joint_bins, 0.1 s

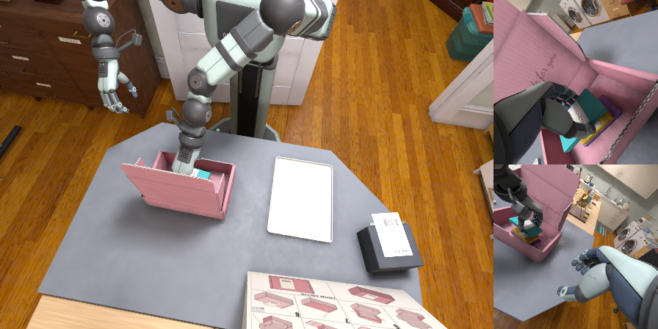R joints 167 61 21 132 39 -1 -21, 440 -233 174, -1 34 -94, 100 1 -1, 45, tips 13 11 104, 17 68 105, 3 68 105, -11 69 102. L joints 127 -11 38 88 35 -2 6, 567 -27 81, -1 0 -100, -100 8 1, 50, tips 13 -7 104, 18 -70 105, 4 -70 105, -11 -69 102. Torso joints 741. Base. Camera 844 199 765, -46 -9 -88, -28 96 5

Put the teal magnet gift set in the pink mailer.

128 128 128 128 128 128 128 141 128 128 128 128 128 128 128 128 128 128 128 128 124 127 126 126 127 131 128 113 128 128 128 128 128 128 128 128 128 128 128 128 128 128 128 128
